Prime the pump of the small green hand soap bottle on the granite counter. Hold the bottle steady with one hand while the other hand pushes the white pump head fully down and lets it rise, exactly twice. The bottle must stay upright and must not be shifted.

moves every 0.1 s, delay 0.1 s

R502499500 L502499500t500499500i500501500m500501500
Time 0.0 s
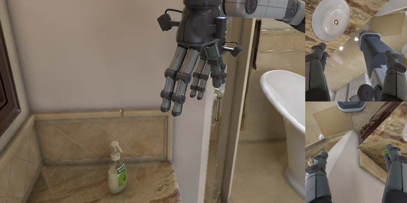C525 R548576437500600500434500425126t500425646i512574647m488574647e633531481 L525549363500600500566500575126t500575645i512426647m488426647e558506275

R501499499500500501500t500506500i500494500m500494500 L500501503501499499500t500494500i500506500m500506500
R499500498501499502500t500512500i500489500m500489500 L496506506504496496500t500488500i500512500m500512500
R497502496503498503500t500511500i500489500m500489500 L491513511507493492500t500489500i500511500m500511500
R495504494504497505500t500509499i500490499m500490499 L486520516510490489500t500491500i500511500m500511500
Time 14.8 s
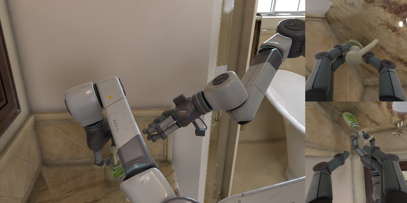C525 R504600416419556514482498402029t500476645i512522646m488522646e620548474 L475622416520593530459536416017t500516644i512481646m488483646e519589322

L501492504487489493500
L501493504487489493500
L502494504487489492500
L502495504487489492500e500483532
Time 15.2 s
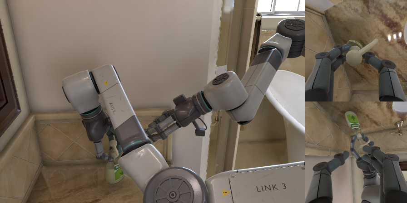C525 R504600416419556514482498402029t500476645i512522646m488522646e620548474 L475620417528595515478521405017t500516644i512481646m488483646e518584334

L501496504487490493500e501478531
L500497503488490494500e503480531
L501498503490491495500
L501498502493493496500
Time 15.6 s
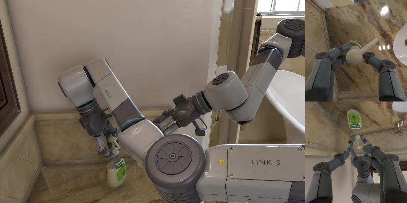C525 R504600416418556514482498402029t500476645i512522646m488522646e620548474 L475620419536593502494505400017t500516644i512481646m488483646e519577346

L502498501495496497500
L502498500497498499500
hold
hold
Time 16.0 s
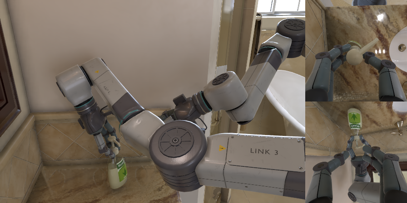C525 R504600416419556514482498402029t500476645i512522646m488522646e620548474 L475620419539592499498500400017t500516644i512481646m488483646e520575351

hold
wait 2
L503498499
hold
L503497499
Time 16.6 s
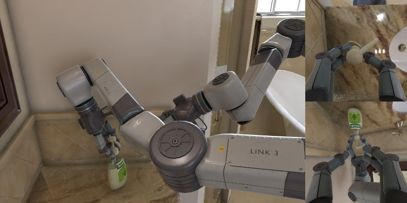C525 R504600416419556513482498402029t500476645i512522646m488522646e620548474 L475620419539592499498500400017t500516644i512481646m488483646e520575350

hold
hold
L504499499500502501500
L506500498500503503500e497499496
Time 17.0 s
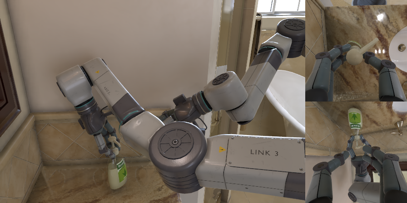C525 R504600416419556513482498402029t500476645i512522646m488522646e620548474 L475620419538592499497500400017t500516644i512481646m488483646e520576349

L505502497499503503500e498498495
L504503498500502502500e499498499
L503503499500501501500
L503502500
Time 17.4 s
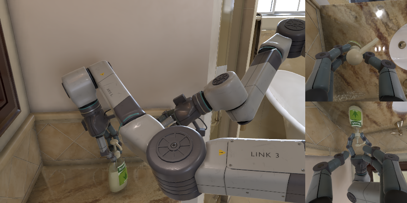C525 R504600416418556514482498402029t500476645i512522646m488522646e620548474 L476623418535594497494499400017t500516644i512481646m488483646e519576346

L503502500
L502500500
hold
hold
L502499500t500482492i500517493m500515494
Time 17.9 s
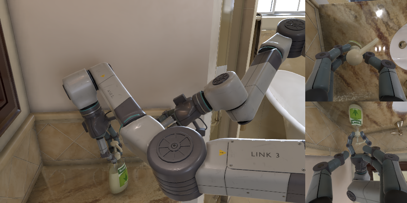C525 R504600416418556514482498402029t500476645i512522646m488522646e620548474 L476624418535594497494499400019t500517645i512481646m488482646e519576346

Lt500494498i500506498m500505498
Lt500501500i500499500m500499500
Lt500501500m500499500
Lt500501500i500498500m500498500
Lt500502500i500498500m500498500
L502499499t500506500i500495500m500494500
Lt500514500i500488500m500488500
Lt500517500i500485500m500484500
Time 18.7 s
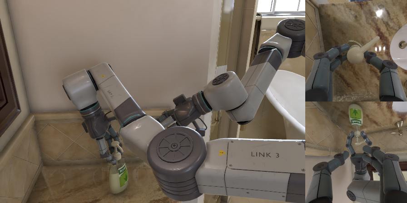C525 R504600416419556513482498402029t500476645i512522646m488522646e620548474 L476624418535594497494499400029t500523645i512476646m488477646e519576346

Lt500518500i500483500m500482500
Lt500518500i500482500m500482500
Lt500518500i500482500m500481500
Li500488500
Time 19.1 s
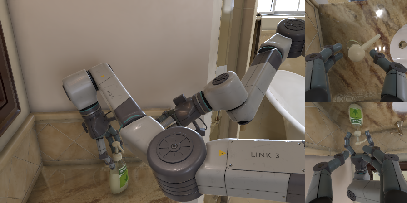C525 R504600416418556514482498402029t500476645i512522646m488522646e620548474 L476624418535594497494499400073t500545645i512455647m488456646e519576346

Lm500493500
hold
hold
hold
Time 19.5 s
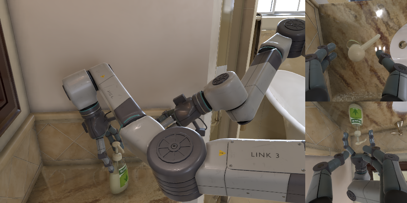C525 R504600416419556514482498402029t500476645i512522646m488522646e620548474 L476624418535594497494499400091t500555645i512447647m488447646e519576346

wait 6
L502494500
L501490501
L499484501
L499480501e501485509
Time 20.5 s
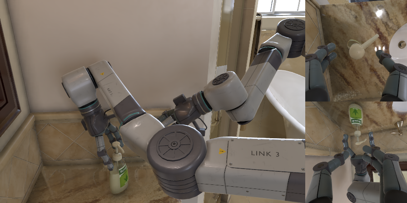C525 R504600416419556514482498402029t500476645i512522646m488522646e620548474 L476621418535594497494499400091t500555645i512447647m488447646e519574347

L499475501e500479508
L499471500e501479509
L500470500e502479509
L501471500500500501500e502479507
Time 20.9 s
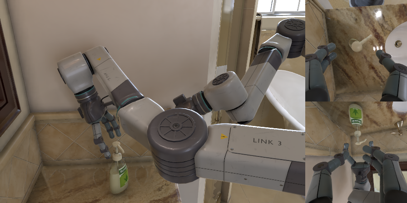C525 R504600416418556514482498402029t500476645i512522646m488522646e620548474 L474611419535594497494499400091t500555645i512447647m488447646e519568348

L497479499500500504500
L491488498501500509500
L482492496502501515500
L474492492502501521500
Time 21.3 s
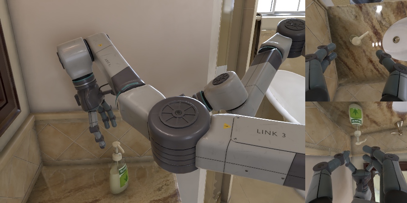C525 R504600416418556513482498402029t500476645i512522646m488522646e620548474 L469603418522597498493500400091t500555645i512447647m488447646e518562346

L470496483501502526500
L470502474500502528500
L473510465499502529500
L480518458499503530500
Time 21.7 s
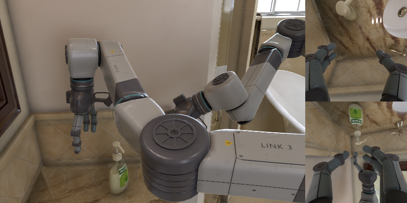C525 R504600416418556513482498402029t500476645i512522646m488522646e620548474 L454605408481598498491496400091t500555645i512446647m488447646e515564327

L491525454499505530500
L503530453500506529500
L517532460501508526500
L527533467502509524500
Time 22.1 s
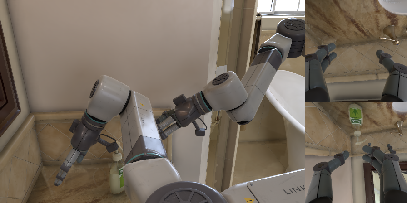C525 R504600416418556513482498402029t500476645i512522646m488522646e620548474 L453617388442581502485492402091t500555645i512446647m488447646e519572296

L535531477503511521500
L540528486503513518500
L542522495505514515500
L545517503506516513500
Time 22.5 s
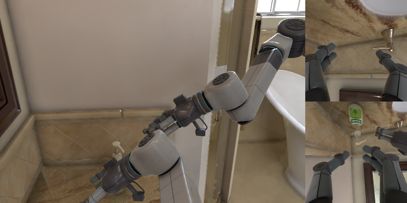C525 R505600416418556513482498402029t500476645i512522646m488522646e620548474 L469630381424562519469491405091t500555645i512446647m488447646e529574278

L549510514508518512500
L550503523510520511500
L547497529510520509500
L539492529509519507500
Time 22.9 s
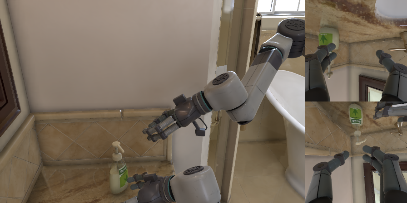C525 R505600416418556513482498402029t500476645i512522646m488522646e620548474 L490632390425545548445496417091t500555645i512446647m488446646e532576273

L529492524507515504500
L520494516505510503500
L510495509503505502500
hold
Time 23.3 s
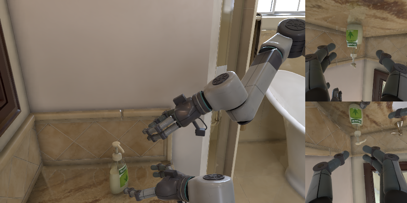C525 R504600416419556513482498402029t500476645i512522646m488522646e620548474 L499630398432537563432500426091t500555645i512446647m488446646e533577273

hold
hold
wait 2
L500498501
hold
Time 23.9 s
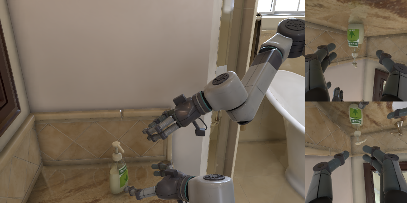C525 R504600416418556513482498402029t500476645i512522646m488522646e620548474 L499630399432537563432500427091t500555645i512446647m488446646e533577273

hold
hold
L498500504
L493503508e494503509
L487507514e491506514
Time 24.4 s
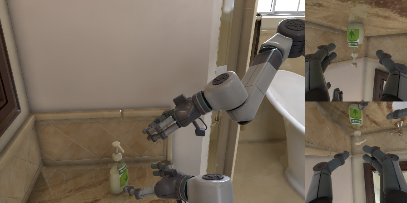C525 R505600416418556514482498402029t500476645i512522646m488522646e620548474 L498630400432537563432500427091t500555645i512446647m488446646e531578275

L481510519e489509519
L477512523
L475513525
L477511523
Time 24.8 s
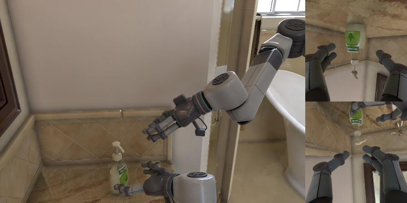C525 R504600416419556514482498402029t500476645i512522646m488522646e620548474 L490635407432537563432500427091t500555645i512446647m488446646e528581282

L480509520
L485506514
L491504510
L496502504
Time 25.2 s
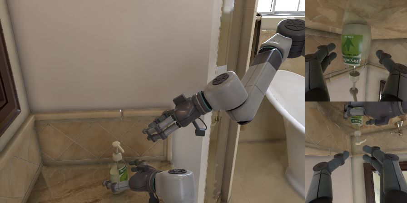C525 R504600416419556514482498402029t500476645i512522646m488522646e620548474 L480640417432537563432500426091t500555645i512446647m488446646e524586291

L500500501
hold
hold
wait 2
R497498501t500504500i500495500m500495500 Lt500493500i500504500m500505500
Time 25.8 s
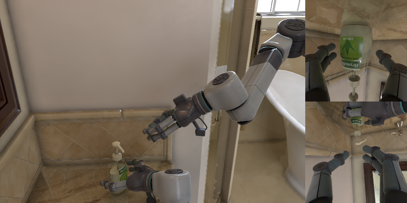C525 R504600416418556514482498402029t500476645i512522646m488522646e620548474 L479641417432537563432500426091t500555645i512446647m488446646e524587292

R492498501500500501500
R485498502t500504500i500495500m500495500 L502498500i500505500m500505500
R480498503501499501500t500504500i500495500m500495500 Lt500499500i500505500m500505500
R476498503t500504500i500495500m500495500 Li500505500m500505500
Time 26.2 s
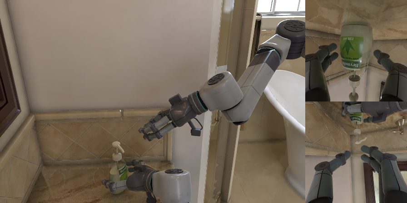C525 R499600417418556514482498402020t500480645i512517646m488517646e617550471 L479641417432537563432500427080t500548645i512451647m488451646e524587292

R473500504500500501500t500504500i500495500m500495500e487505483 Lt500499500i500505500m500505500
R472501504t500504500i500495500m500495500e486506481 Lt500497500i500505500m500505500
R473502504501500501500t500504500i500495500m500495500e487509481 Lt500496500i500505500m500505500
R476506504501500502500t500504500i500495500m500495500e488511482 Lt500496500i500505500m500505500
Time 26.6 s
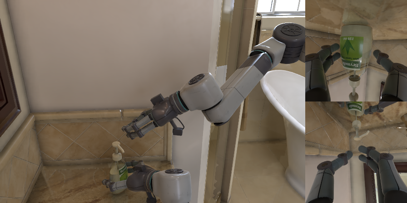C525 R488600418418555513483498402011t500484645i512512647m488512647e613551466 L479641417432537563432500426074t500548645i512456647m488457646e524587292

R480508504t500504500i500495500m500495500 Lt500497500i500505500m500505500
R488508502t500504500i500495500m500495500 Lt500495500i500499500m500505500
R494506501t500504500i500496500m500496500 Lt500495500i500498500m500505500
R499503501t500504500 Lt500499500i500501500m500501500
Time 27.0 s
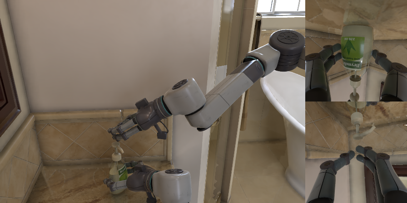C525 R478604420417554514483499402000t500490645i512506647m488506647e609556459 L479641417432537563432500427065t500543645i512459647m488462646e524587292

Rt500504500 Lt500497500i500504500m500503500
Rt500506497i500494497m500494497 Lt500493499i500507499m500506499
Rt500516491i500486493m500486493 Lt500491499i500508499m500508499
R502499500t500524485i500480489m500480489
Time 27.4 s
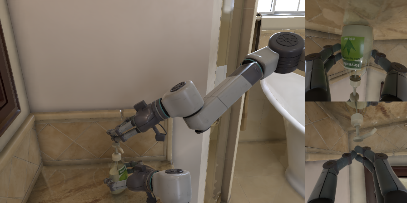C525 R477605420417554514483499401000t500494644i512503646m488503646e609556459 L479641417432537563432500427063t500542645i512460647m488463646e524587292

R502504500501499500500t500518489i500485492m500485492 Lt500490499i500508499m500508499
R502509500t500511494i500491495m500491495
R501512500t500504497i500496498m500496498
R500514500t500498501i500502501m500502501
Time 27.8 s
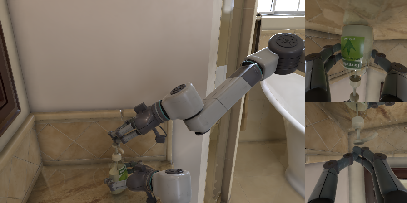C525 R477608420417554514484500401000t500497643i512501645m488501645e608559459 L479641417432537563432500426063t500541645i512461646m488463646e524587292

R500514500t500498501
R501514500t500499500
R501512499i500503501 L501498501
hold
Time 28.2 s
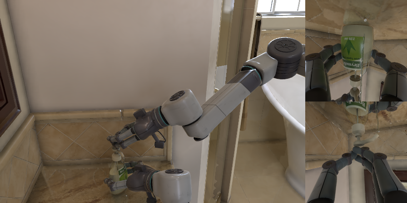C525 R477611420416553514484500401000t500493644i512500644m488502646e608561458 L479641417432537563432500426063t500542645i512461646m488463646e524587292

hold
hold
Rt500499500
hold
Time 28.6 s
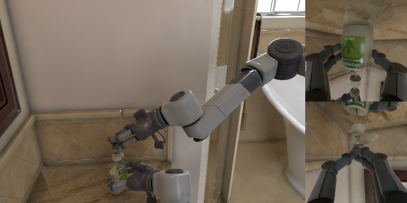C525 R477611420416553514484500401000t500493644i512500643m488502646e608561458 L479641417432537563432500426063t500542645i512461646m488463646e524587292

hold
R503504500i500505503m500499500
R504498500
R503491500 L501498500
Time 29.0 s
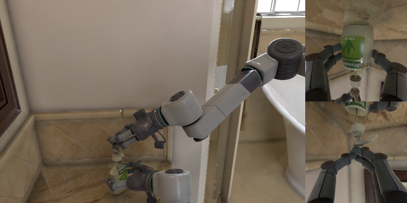C525 R477611420416553514484500401000t500492644i512500644m488502646e608560458 L479641417432537563432500427062t500542645i512461646m488464646e524587292

R504487500e502490501
R504488499e500491499
R503490499i500503501e499495498
R502493500t500501500e499498498
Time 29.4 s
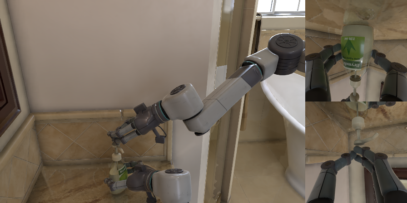C525 R477607420417554514484500401000t500492644i512504646m488502646e609557459 L479641418432537563432500427062t500542645i512461646m488463646e524587292

R502496501t500505498i500496498m500496498
R502502500t500516492i500487494m500488494
R502508500t500519489i500485492m500485491
R501512500t500511494i500491496m500491495
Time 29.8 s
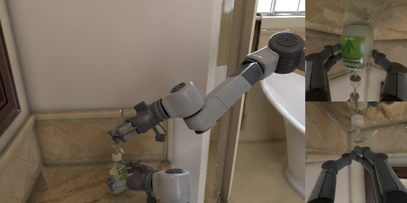C525 R477606420417554514484500401000t500495643i512502645m488501645e609557459 L479641417432537563432500427062t500542645i512461646m488463646e524587292

R500514500t500503498i500497499m500496498
R500515500t500496501i500503502m500502501
R501514500t500497501m500502501
R501512500
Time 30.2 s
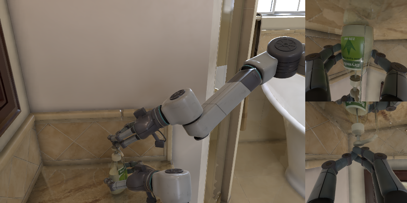C525 R477611420416553514484500401000t500493643i512500644m488501645e608561458 L479641417432537563432500426062t500542645i512461646m488463646e524587292

Ri500504502
hold
hold
hold
